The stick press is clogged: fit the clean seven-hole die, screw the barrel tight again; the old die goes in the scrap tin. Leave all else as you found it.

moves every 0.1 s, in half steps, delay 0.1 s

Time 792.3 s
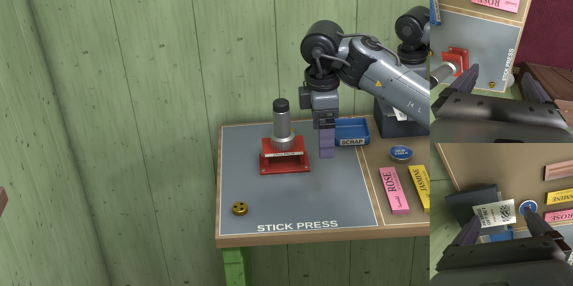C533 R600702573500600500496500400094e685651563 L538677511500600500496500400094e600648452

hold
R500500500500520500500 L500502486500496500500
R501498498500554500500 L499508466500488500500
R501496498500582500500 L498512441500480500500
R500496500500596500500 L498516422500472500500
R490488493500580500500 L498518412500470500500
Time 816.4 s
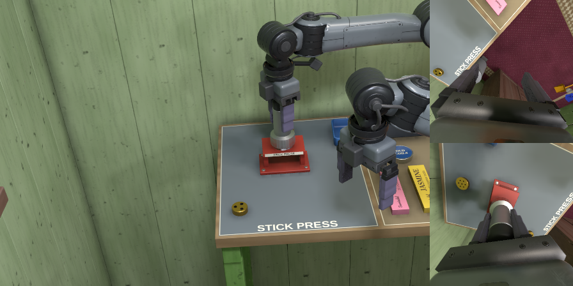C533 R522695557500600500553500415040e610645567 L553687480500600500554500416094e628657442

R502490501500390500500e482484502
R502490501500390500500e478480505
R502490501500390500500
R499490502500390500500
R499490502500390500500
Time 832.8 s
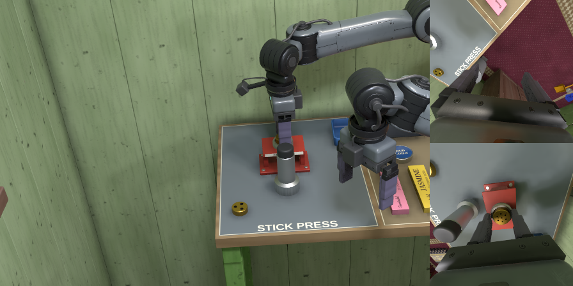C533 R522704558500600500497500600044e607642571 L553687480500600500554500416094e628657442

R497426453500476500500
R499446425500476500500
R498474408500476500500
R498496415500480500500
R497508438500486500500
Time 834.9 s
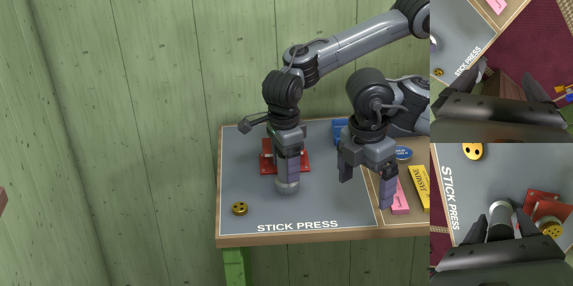C533 R521712534500600500469500595064e600635563 L553687480500600500554500416094e628657442

hold
hold
hold
hold
hold
hold
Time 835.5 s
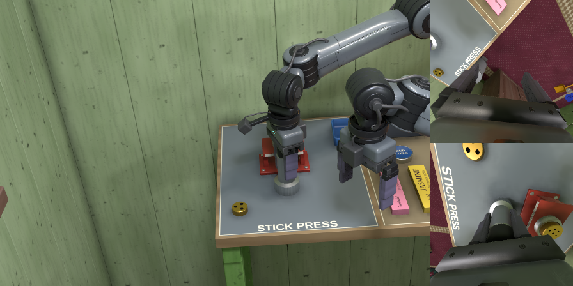C533 R521712534500600500469500595040e600635563 L553687480500600500554500416094e628657442

hold
hold
R500474500
R500446500
R498422503e516514487
R500408512
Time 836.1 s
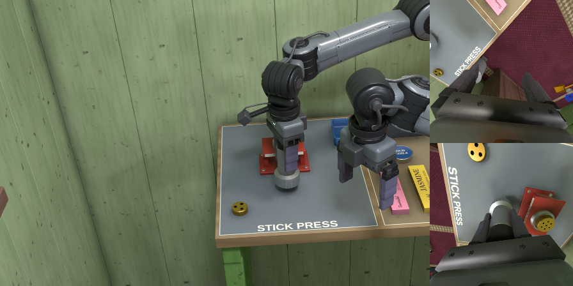C533 R521704534500600500469500595040e601636563 L553687481500600500554500416094e628657442

R501414539
R498430565
R502456585
R502476588
R501496572
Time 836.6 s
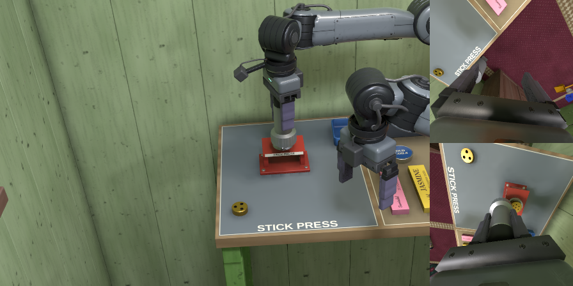C533 R522687549500600500469500595040e605639560 L553687480500600500554500416094e628657442

R499510545
R500510519
hold
hold
hold
hold
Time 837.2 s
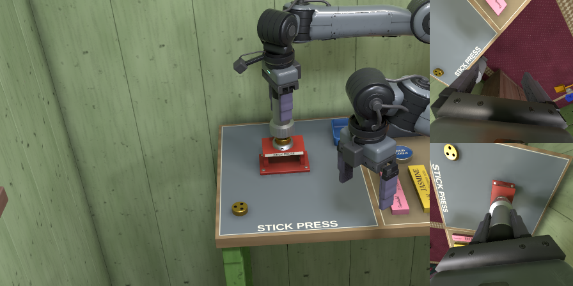C533 R522688558500600500469500595040e605640564 L553687480500600500554500416094e628657442

R500520500
R500540500
R499538502
R497524501
R499512502
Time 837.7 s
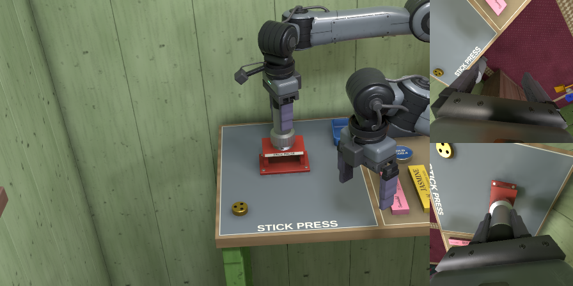C533 R522695558500600500469500595040e605640568 L553687481500600500554500416094e628657442

R500504500
hold
hold
R500504500500546500500
R499504502500592500500
R499504502500608500500
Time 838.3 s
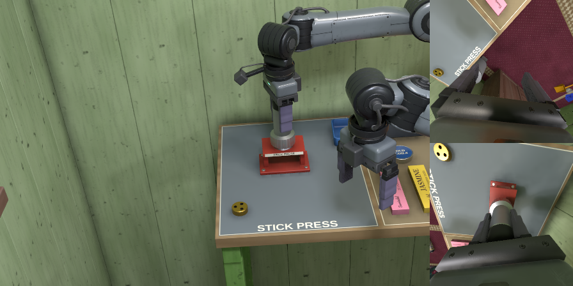C533 R522696558500600500483500598040e606641568 L553687481500600500554500416094e628657442

R499504502500612500500
R499504502500612500500
R499504502500610500500
R499504502500610500500
R499504502500610500500
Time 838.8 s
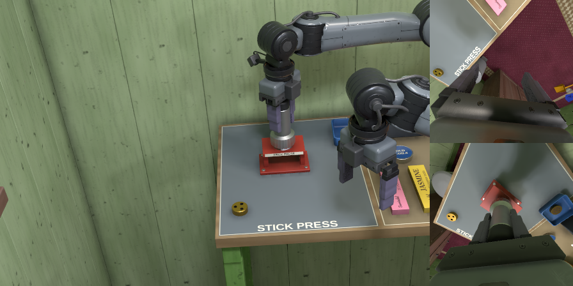C533 R522696558500600500576500565040e610644567 L553687480500600500554500416094e628657442

R499504502500612500500
R500504500500612500500
R500504500500610500500
R502504501500610500500
R502504501500610500500
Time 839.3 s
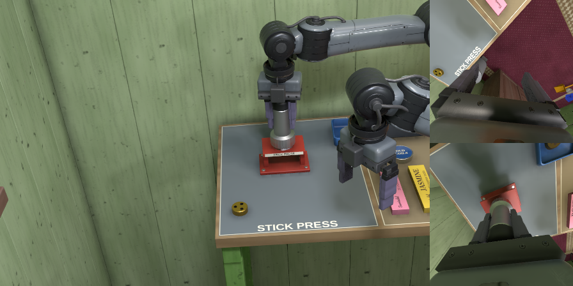C533 R522696558500600500594500467040e612645566 L553687481500600500554500416094e628657442

R502504501500612500500
R500504500500612500500e488490492
R500504500500610500500
R500504500500610500500
R500504500500612500500
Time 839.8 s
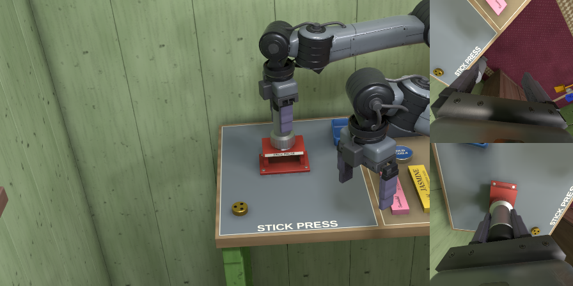C533 R522696558500600500519500402040e609643565 L553687480500600500554500416094e628657442

R500504500500610500500e479480481
R500504500500610500500
R500504500500610500500
R500504500500610500500
R500504500500612500500e485482478
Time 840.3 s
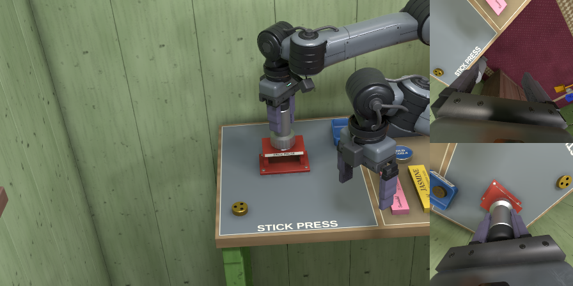C533 R522696558500600500425500434040e604638561 L553687480500600500554500416094e628657442

R500504500500612500500e495494489
R500504500500610500500e501502496
R500504500500610500500e501500496
R500504500500610500500e501500496
R500504500500610500500e502502497
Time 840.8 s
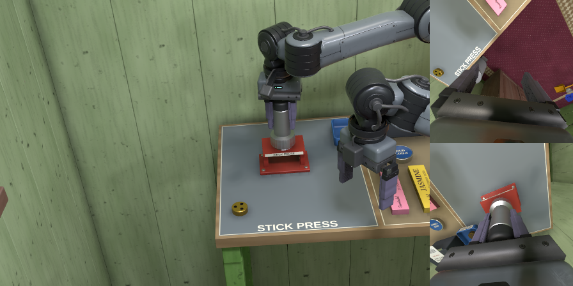C533 R522696558500600500405500532040e602635559 L553687481500600500554500416094e628657442

R500504500500610500500e501500496
R500504500500612500500e501500496
R500504500500612500500e504504498
R500506500500602500510e502502497
R500506500500564500507
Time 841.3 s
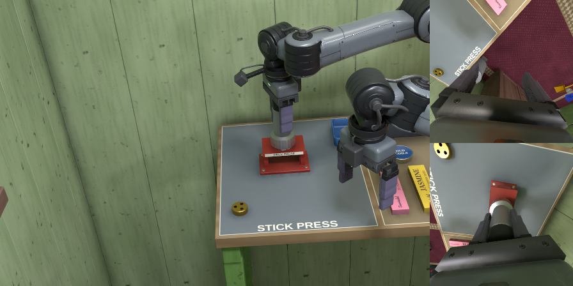C533 R522696558500600500481500598040e602635559 L553687480500600500554500416094e628657442

hold
hold
R500504500
hold
hold
